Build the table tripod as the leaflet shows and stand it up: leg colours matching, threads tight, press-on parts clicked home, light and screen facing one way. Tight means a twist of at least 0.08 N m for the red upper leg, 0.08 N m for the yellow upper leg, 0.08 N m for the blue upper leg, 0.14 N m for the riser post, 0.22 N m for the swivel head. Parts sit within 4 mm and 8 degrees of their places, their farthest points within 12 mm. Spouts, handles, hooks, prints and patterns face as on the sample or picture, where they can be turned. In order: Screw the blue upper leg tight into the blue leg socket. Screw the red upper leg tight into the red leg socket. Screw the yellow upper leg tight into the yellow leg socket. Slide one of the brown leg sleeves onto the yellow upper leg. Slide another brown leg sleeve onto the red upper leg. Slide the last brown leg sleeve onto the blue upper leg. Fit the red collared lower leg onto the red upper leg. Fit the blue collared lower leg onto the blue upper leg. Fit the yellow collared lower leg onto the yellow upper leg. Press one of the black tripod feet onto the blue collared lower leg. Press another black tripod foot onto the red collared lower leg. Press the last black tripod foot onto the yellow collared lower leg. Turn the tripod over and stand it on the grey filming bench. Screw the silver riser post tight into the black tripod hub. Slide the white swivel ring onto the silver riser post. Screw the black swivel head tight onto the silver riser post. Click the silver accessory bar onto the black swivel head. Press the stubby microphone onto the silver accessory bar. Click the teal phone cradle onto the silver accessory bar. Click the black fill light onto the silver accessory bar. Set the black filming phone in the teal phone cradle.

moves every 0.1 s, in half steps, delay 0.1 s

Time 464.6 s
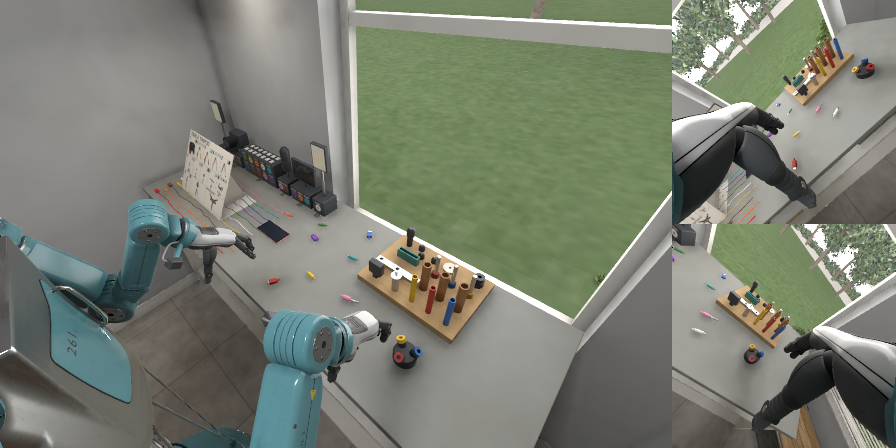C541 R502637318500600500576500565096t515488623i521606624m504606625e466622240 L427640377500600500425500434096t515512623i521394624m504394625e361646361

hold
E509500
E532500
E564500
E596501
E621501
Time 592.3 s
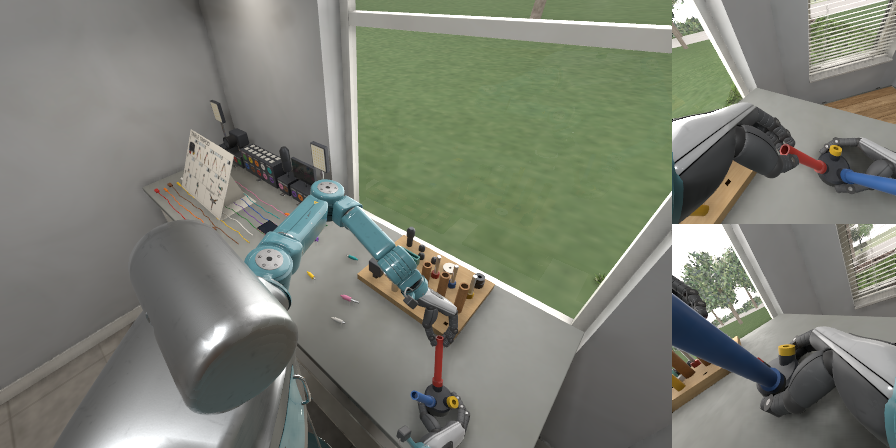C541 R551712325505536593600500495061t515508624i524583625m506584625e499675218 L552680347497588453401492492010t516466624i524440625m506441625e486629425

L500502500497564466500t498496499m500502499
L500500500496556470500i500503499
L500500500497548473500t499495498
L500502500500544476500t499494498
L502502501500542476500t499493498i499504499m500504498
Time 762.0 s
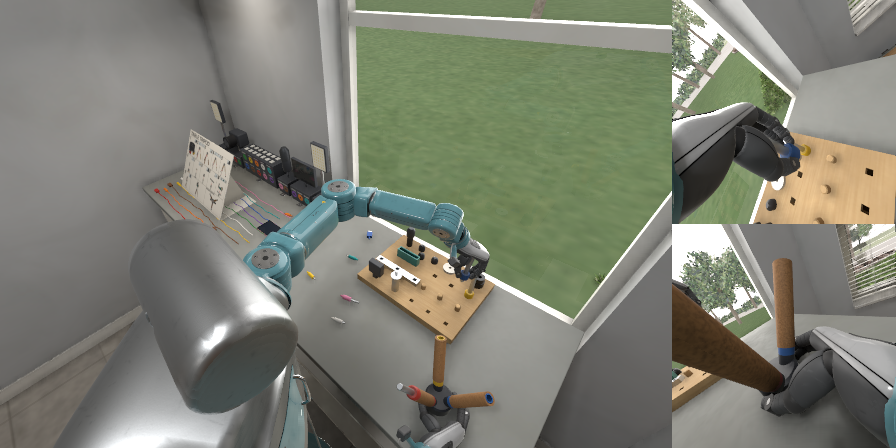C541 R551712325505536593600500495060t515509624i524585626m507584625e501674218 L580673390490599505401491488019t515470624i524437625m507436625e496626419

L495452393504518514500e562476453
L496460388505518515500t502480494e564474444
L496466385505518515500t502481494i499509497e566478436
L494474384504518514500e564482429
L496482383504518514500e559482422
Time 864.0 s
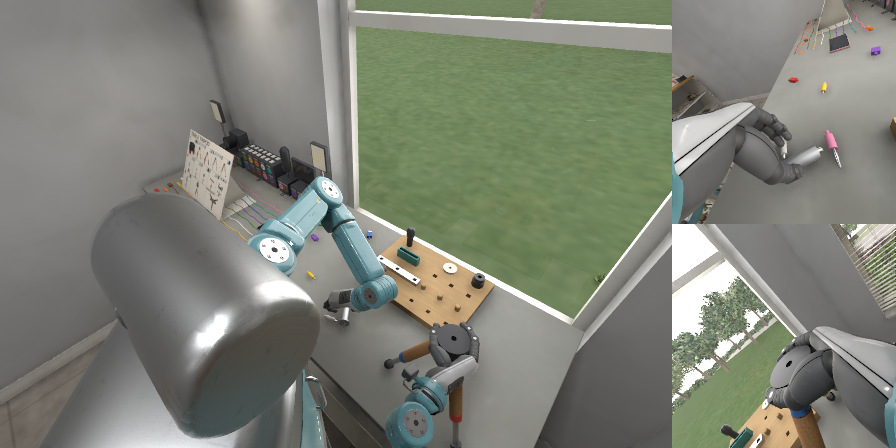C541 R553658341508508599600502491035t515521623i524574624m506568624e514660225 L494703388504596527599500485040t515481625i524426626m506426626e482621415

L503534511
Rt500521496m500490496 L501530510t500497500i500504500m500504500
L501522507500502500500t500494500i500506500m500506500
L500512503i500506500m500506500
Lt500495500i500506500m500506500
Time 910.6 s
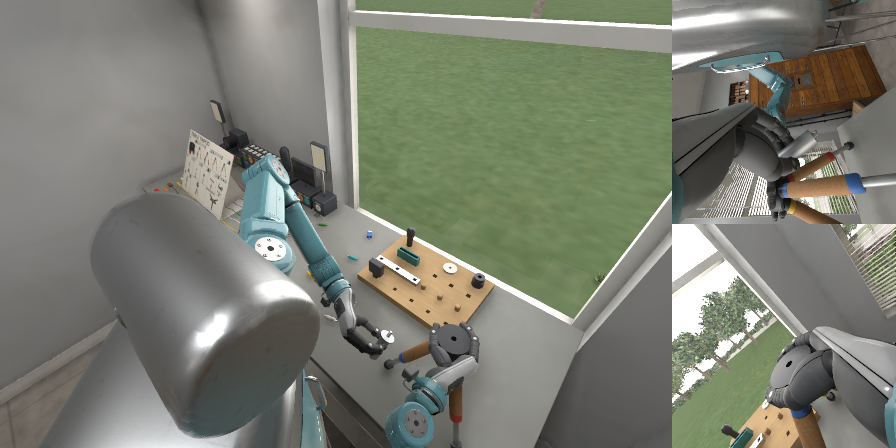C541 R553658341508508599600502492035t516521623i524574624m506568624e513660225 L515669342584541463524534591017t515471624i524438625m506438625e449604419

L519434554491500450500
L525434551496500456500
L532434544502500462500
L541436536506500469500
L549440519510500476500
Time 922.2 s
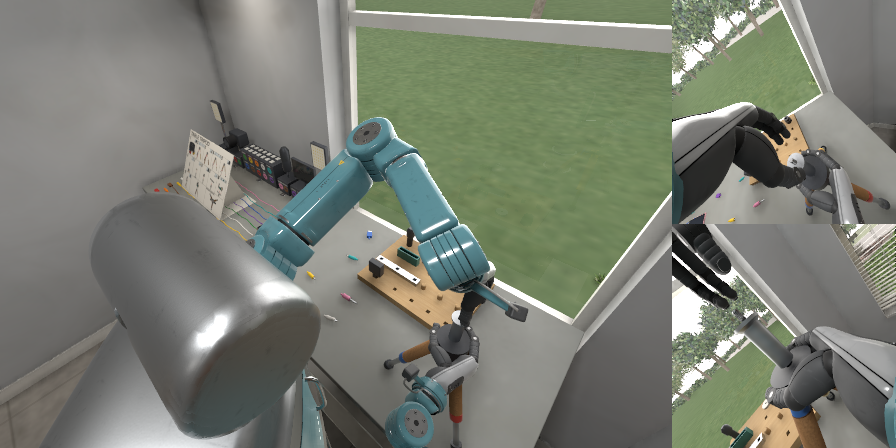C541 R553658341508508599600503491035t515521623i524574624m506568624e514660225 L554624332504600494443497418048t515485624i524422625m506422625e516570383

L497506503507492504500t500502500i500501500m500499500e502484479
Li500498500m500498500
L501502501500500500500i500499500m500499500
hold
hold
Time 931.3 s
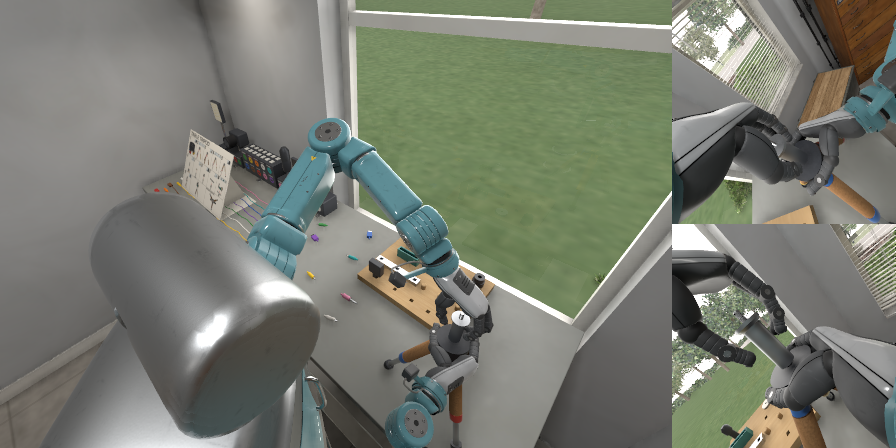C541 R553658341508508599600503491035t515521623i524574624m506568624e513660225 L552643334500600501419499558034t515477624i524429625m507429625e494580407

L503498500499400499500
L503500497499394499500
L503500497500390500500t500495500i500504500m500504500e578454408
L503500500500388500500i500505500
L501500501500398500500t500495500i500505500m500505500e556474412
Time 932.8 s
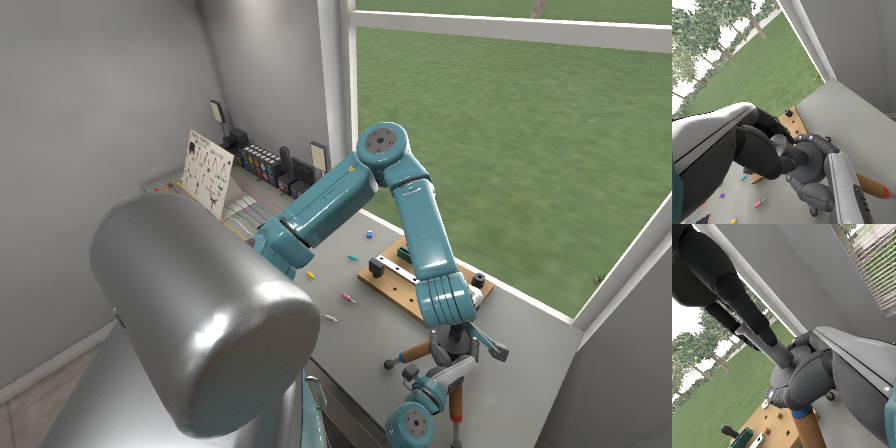C541 R553658341508508599600503491035t515521623i524574624m506568624e513660225 L552642333501600500436501423016t515468624i524438625m506437625e519572379

L499500501500602500500t501488496
L499500501500610500500i499505499e428538598
L500500500499610499500t500489497m500505498
L500500500499606499500
L500500503500600500500e438542554
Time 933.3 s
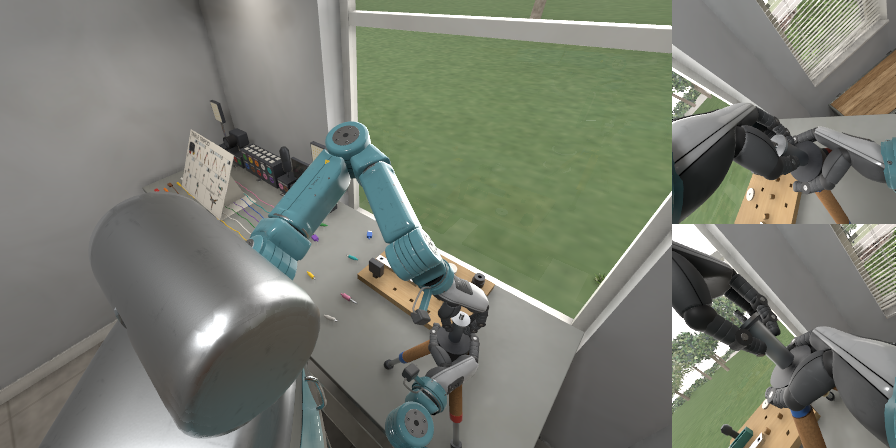C541 R553658341508508599600503491035t515521623i524574624m506568624e513660225 L552642333500600500400500507016t516468624i524437625m506437625e503580401

L501500501500592500500
L500500500499586499500t500490497
L501500501499584499500t499491498i499504499m500504499
L501500501500582500500e511526500
L500500500500582500500t499492498e530540493
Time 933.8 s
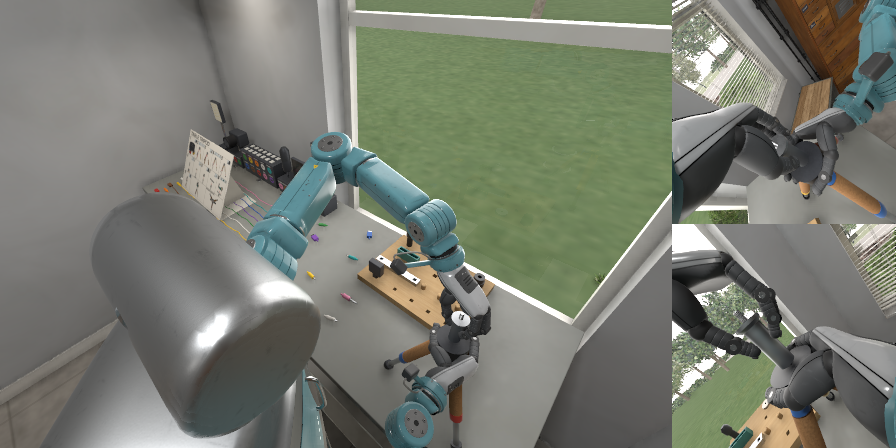C541 R553658341508508599600503491035t515521623i524574624m506568624e514660225 L552642334500600499438500578017t516469624i524437625m506437625e494588410

L500500500500592500500t499493498i499503499m500503499
L501502501500604500500t499494498m500502499
L501502499501610499500t499496498i499502499
L501502499501612499500t499496499
L500500500500612500500t499492498i500504499m500503499
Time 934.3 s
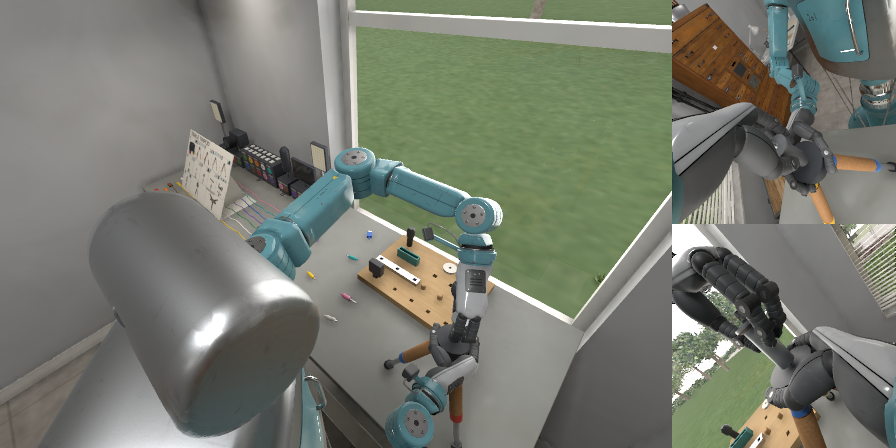C541 R553658341508508599600503491035t515521623i524574624m506568624e513660225 L552642334499600500523500597018t515469624i523437625m506436625e506596404

L500500500500612500500t500487496i499506498m500506498e573504426
L499502499501612499500t500484495i499508498m500507497e565490423
Re504498499 L499500499501612499500i499507498
L499500499501612499500e545484426
Re497496500 L499502499503612497500t500486496m500506498e532462430
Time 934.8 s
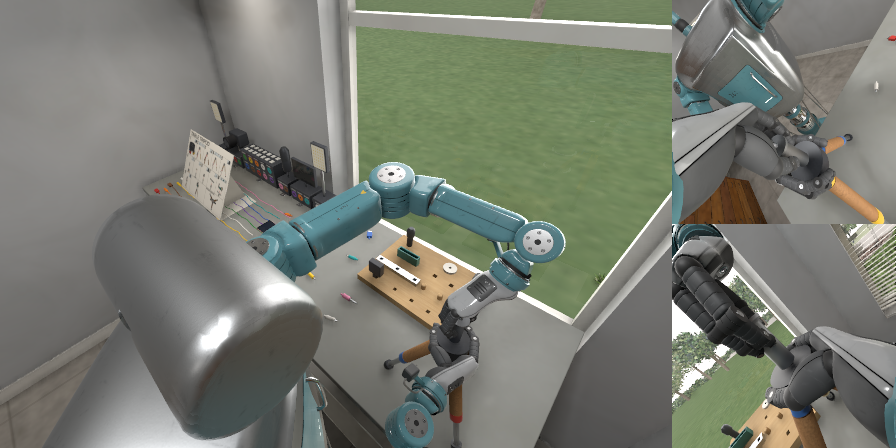C541 R553658341508508599600503491035t515521623i524574624m506567624e514660225 L553642334499600499592501539016t515469624i524438625m506437625e524596385

Re500500500 L499500499503612497500i499505498m500505498e521436432
L500500500503610497500t500488497i499505499e506424441
L500500500501594499500t500495498i499502499m500502499
L499500501501572499500t499500500i500501500m499500500e499476482
Rt500517498 L500500503503544497500t499501500i500499500m500499500
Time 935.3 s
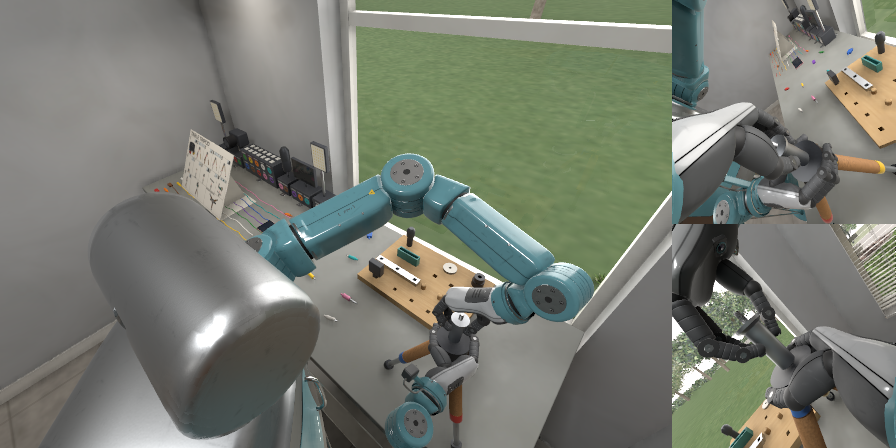C541 R553658341508508599600503491035t515521623i524574624m506567624e514660225 L552642333499600499581500441017t517469624i524437625m506437625e529583370

L501500501503520497500t499501500i500499500m500498500
Lt499502500i500498500m500497500
Lt499504500i500496500m500496500
Rt499516497i499490499m500493497 Lt499506500i500494500m500494500
hold
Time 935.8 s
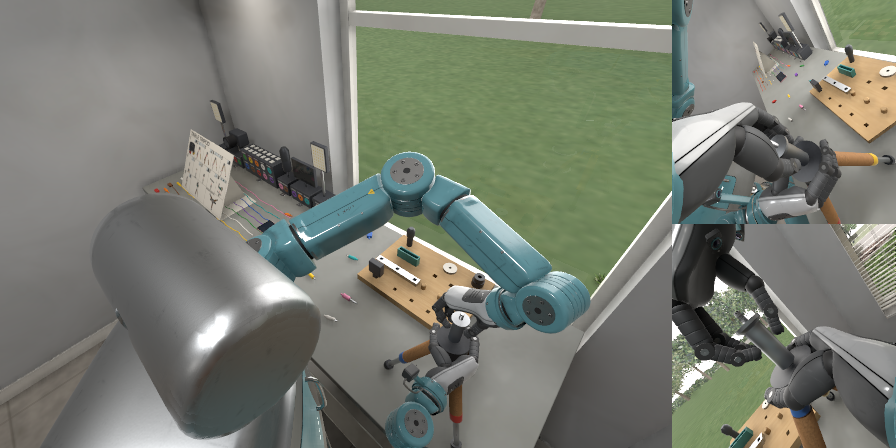C541 R553658341508508599600503491035t516520624i524574624m506568624e514660225 L553642333500600500571500430025t516474624i524434625m506433625e529582369

Rt499515498 Li500496500
Rt499516498i499489499 L499500501500492500500
L499500501500472500500
L500500500500448500500
L501502501500420500500e496508518
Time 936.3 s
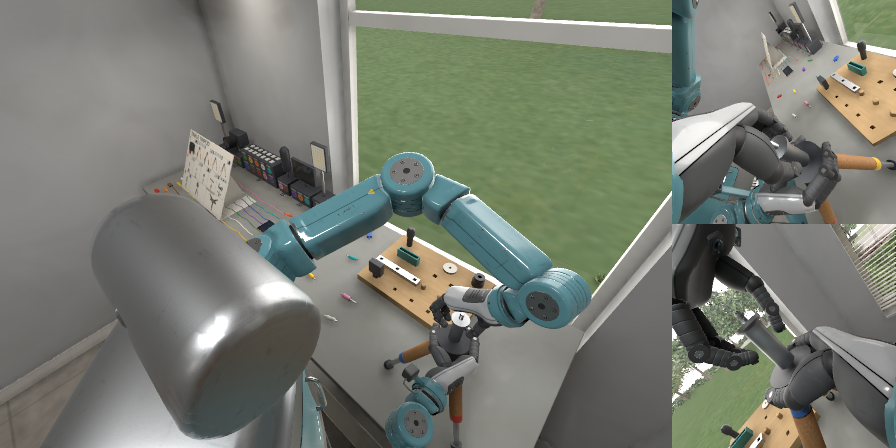C541 R553658341508508599600503491036t516520624i524575625m507568624e514660225 L552642334501600500581500441033t515477624i524429625m506429625e529582369

L500500503500402500500
L499500501499394499500e481500544
L500500500497392500500
L500498500499392501500
L499500501499392501500
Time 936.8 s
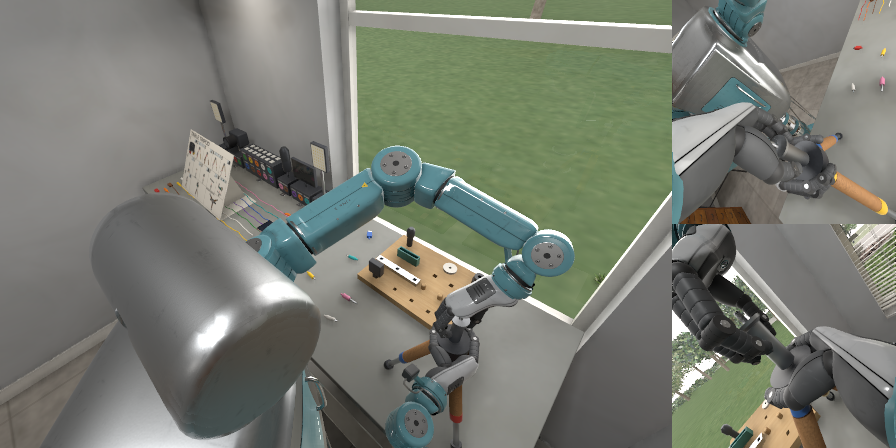C541 R553658341508508599600503492036t516520624i524575625m507568624e514660225 L552643334501600500595499530033t515477624i524429625m506429625e525584379

L499500501500392500500
Rt499515498i499490499m500494497 L499500501500392500500
L500500500500392500500
L500500500500394500500
Rt500516497i499489498m499493497 L500500500499394499500
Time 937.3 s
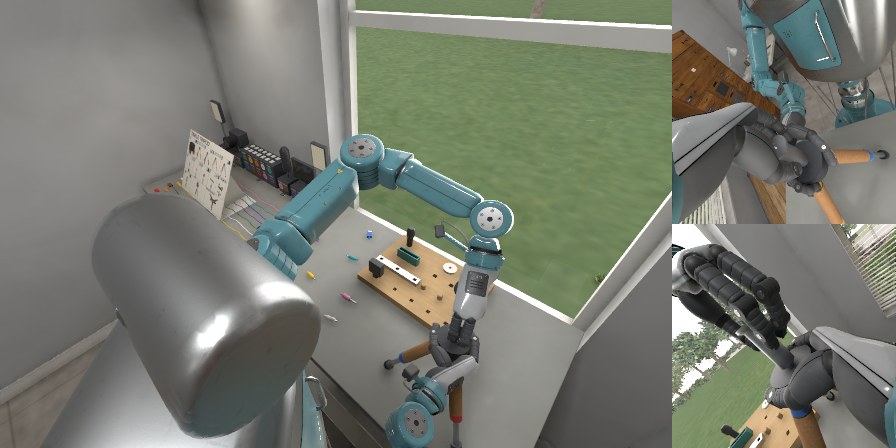C541 R553658341508508599600503492036t516520624i524575625m507568624e514660225 L552643334500600501535499594033t515477624i524429625m506429625e510586399

L500498500499396499500
L499498499497406500500
Rt500518497i499489499m500492497 L500498497497418500500e463466508
Rm500491497 L500500497500424500500e477466500
Rt500519497i499488499 L499500499500426500500e492490500
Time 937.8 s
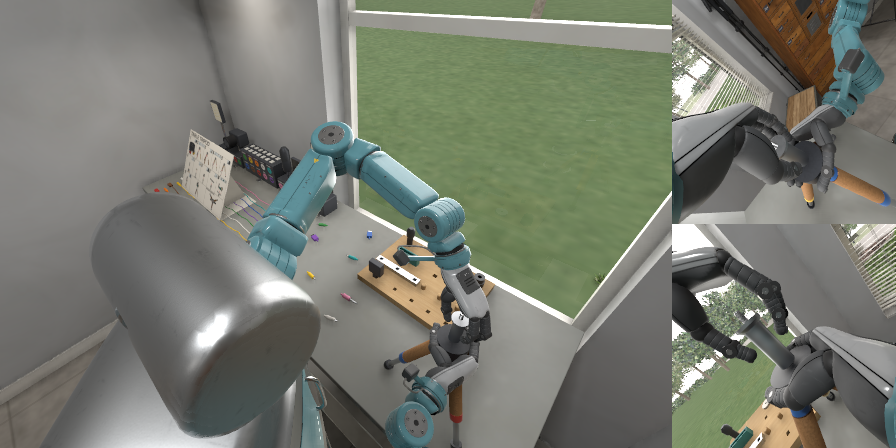C541 R553658341508508599600503492035t516521623i524574624m507568624e514660225 L552643334500600501443500582033t515477624i524429625m506429625e495582408

Rt500518497 L500502500499426501500e506510500
Rt499517497i499489499 L503500500500422500500e523518495
L503500500500412500500e541516482
Rt499515498i499490499m499493497 L504498499499402499500
L504498499499396499500
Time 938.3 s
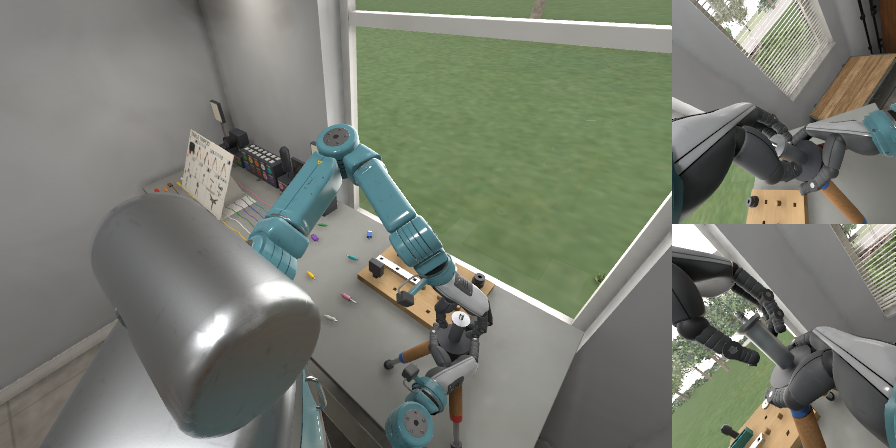C541 R553658341508508599600503491035t516521623i524575624m507567624e514660225 L552643333499600501402499521033t515477624i524429625m506429625e498582406

Ri499489499 L501500499500392500500t500496500i500503500m500503500
L501502499500390500500t500495500i500504500
L503502500500396500500t500495500i500504500m500504500e562468409
L501500501501418501500t500496500i500504500m500504500
L500500500501444501500t500496500i500504500
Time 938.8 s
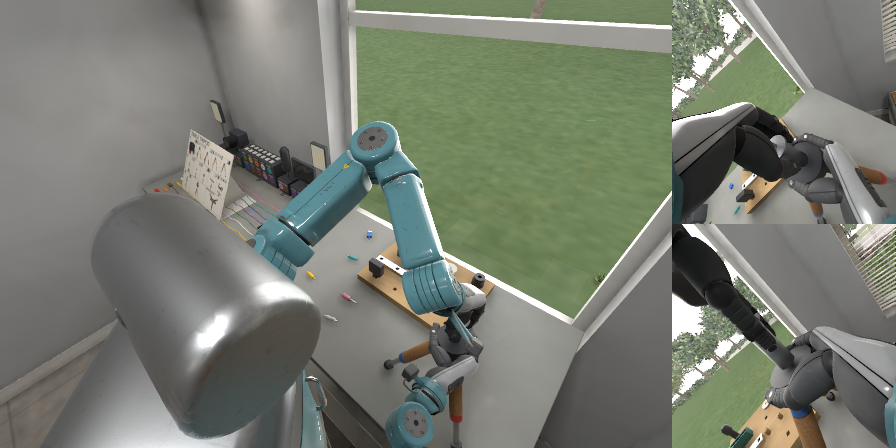C541 R553658341508508599600503491036t516520624i523575625m506568624e514660225 L553643333500600500426500432025t515473624i524433625m506433625e516574386

L500500500500472500500i500504500m500504500
L500500500500490500500t501493498i499502499m500502499
Lt502480493i498508497m500508496
Lt502478492i498509497m500509496
L500500500500508500500m500510497
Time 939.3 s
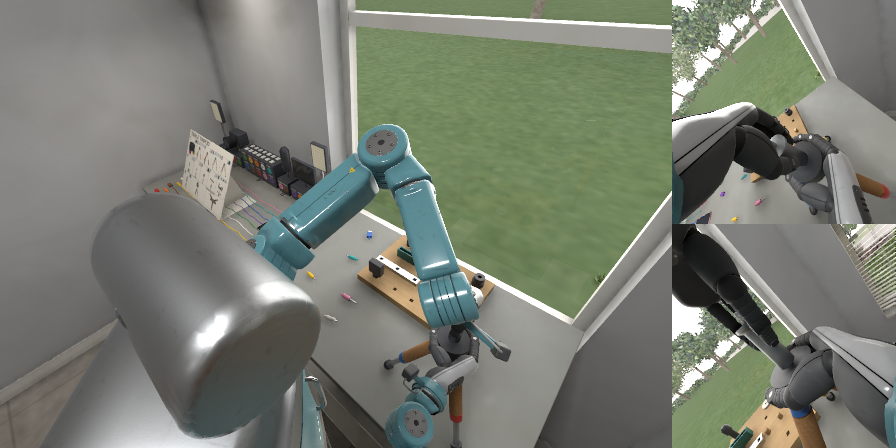C541 R553658341508508599600503491036t516520624i523575625m506568624e514660225 L553643333500600500441500419016t515468624i523437624m506436624e520573379

L500500500500528500500t502478492i499510497m499510496
L501500501500552500500t502479492
L500500503499580501500i499509497e455512569
L499500501499600501500
L499500501499608499500
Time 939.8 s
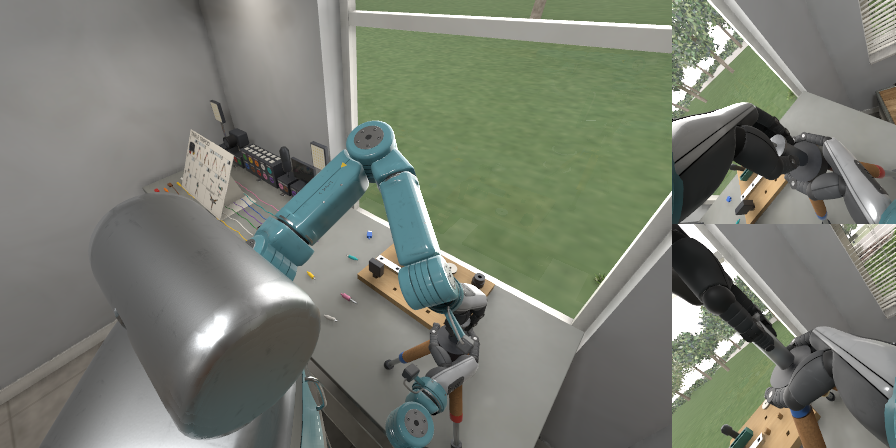C541 R553658341508508599600503492036t516520624i523575625m506568624e514660225 L552643333499600500411499455015t516468624i524438624m505437624e515574388

L499500501499608499500t500480493m500509497e422548587
L500500500499602499500
L501500501499596499500t500482494i499507498m501508497
L501500501497592500500t500483494
L501500501500586500500t500484495i499506499m500507498
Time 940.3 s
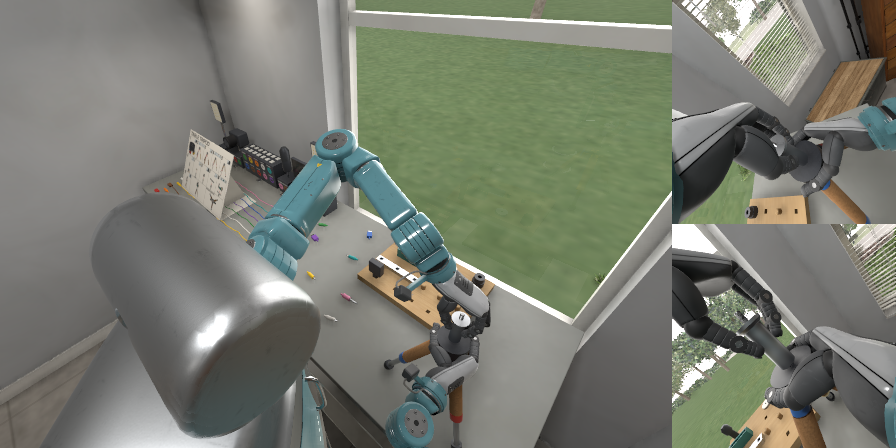C541 R553658341508508599600503492036t516520624i523575625m506568624e514660225 L552643333499600500411499545016t516468624i524438624m506436624e497586408

L501500501500584500500t500486496i499505499m500506498
L500500500500584500500
L501500501500584500500t499489496i499504498m500505498e530530491
L501500501500592500500t499490497i499503499m500504498
L500500500499602501500t499491497
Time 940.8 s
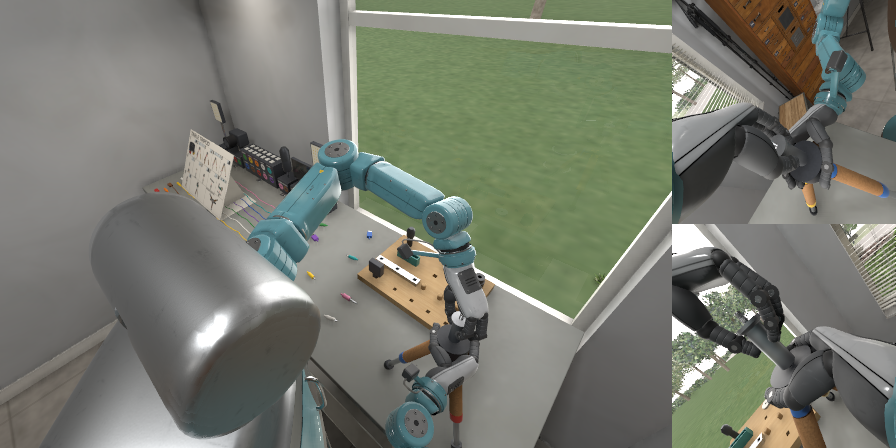C541 R553658341508508599600503491036t516520624i523575625m506568624e514660225 L552643334500600501469499595016t516468624i524437625m506436625e497593409

L501500499499608501500t499488496i499505499m500506498
L501500499500610500500t500485495i499507498m500508497e574502442
L500500497500610500500t500484495
L500500497501610501500t500483495i499508498m500509497
L500500497503612500500t500484495i499507498e563490422
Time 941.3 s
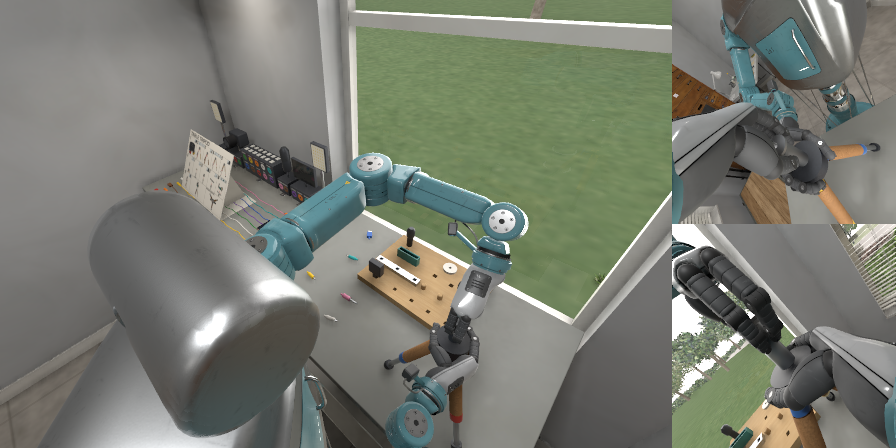C541 R553658341508508599600503491036t516520624i523575625m506568624e514660225 L552643334500600499562501578016t516468624i524438625m506436624e515596397

L499500499501612499500
L499500499503610500500t499486496i499505499m499507498e546484424
L500500497503610500500t499488496i499504499m499506498e533462428
L500500497503610500500t499489497i499503499m500505498e519438431
L499500499501610499500t499491498m500504499e511440442
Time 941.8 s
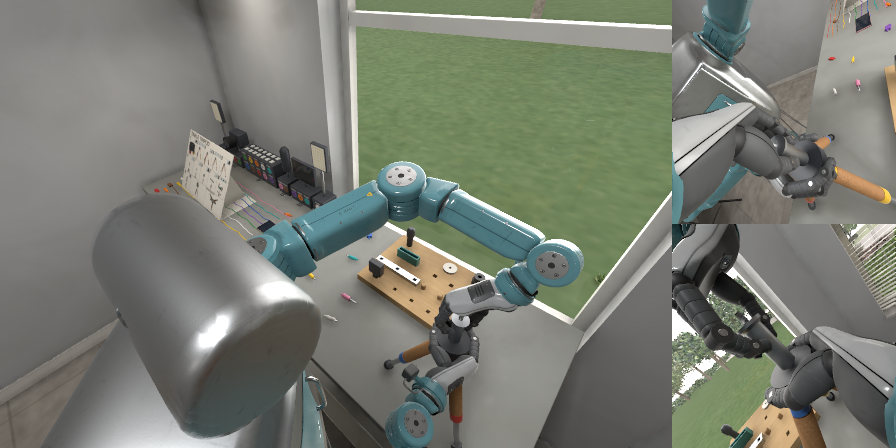C541 R553658341508508599600503491036t516520624i523575625m506567624e514660225 L553643334500600499600500498016t516468624i524438625m506437625e528591378

L499500499501594499500t499496499i500502499m500502499e503456460
L499500499503572500500t500500499i501500500m499500500
L500500500503544500500t500501500i500499500m500499500
Lt499501500i500498500m500498500
L499500501501504499500t499502500i499498500m500497500
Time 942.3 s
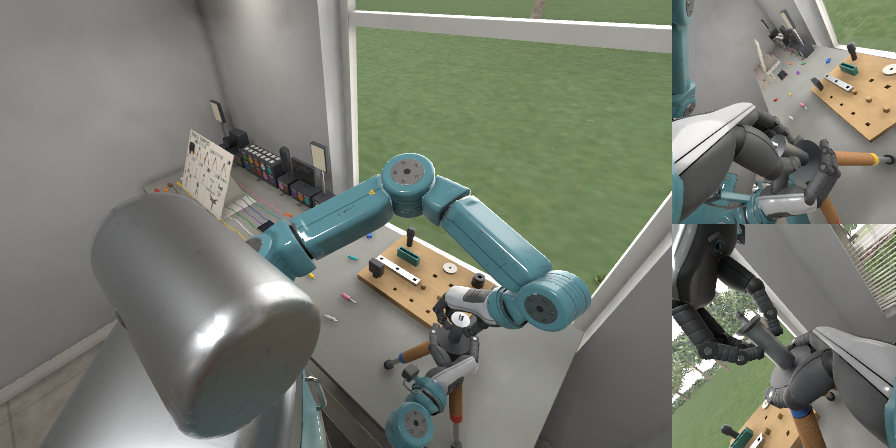C541 R553658341508508599600503491036t516520624i523575625m506568624e514660225 L553643333500600499572500431020t516470624i524436625m506435625e529582369

Lt499503500i500496500m500496500
Lt499507500i500494500m500495500
hold
hold
L501500501500476500500
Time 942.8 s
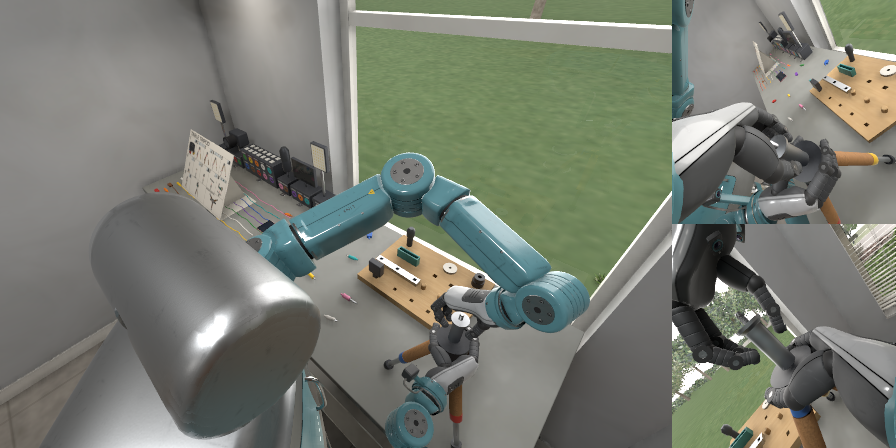C541 R553658341508508599600503491036t516520624i523575625m506567624e514660225 L553643333500600500572500430032t515477624i524430625m506430625e529582369

L500500500500448500500m501499500e498504507
L500502500500420500500
L500500500500398500500e487504532
L500500503500388500500
L500500503500386500500e472502558
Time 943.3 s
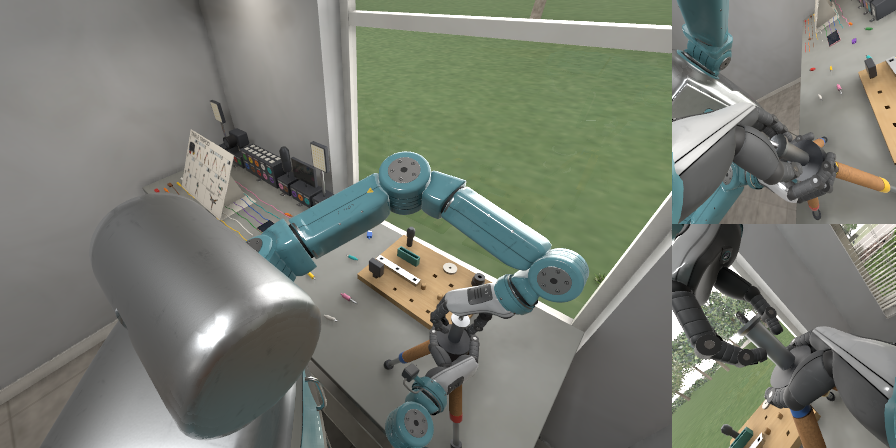C541 R553658341508508599600503492036t516520624i523575625m506567624e514660225 L553643333501600500598499479034t515478624i524429625m507429625e528584373

L499500501499386501500
L500498500500384500500
L500500500500384500500
L499500501499386499500
L499500501499386499500
